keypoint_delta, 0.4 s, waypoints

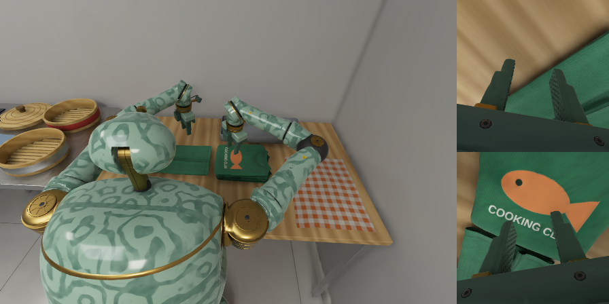R 26 604 682, -3 99 12, 57 12 -82, 40. L -195 614 825, -6 99 10, 57 12 -82, 40. Base. Camera 700, 1 68 74, 100 -1 0

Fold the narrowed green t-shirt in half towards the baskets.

R458505456482497493509498535 L554504473510501518475500480 B500500500
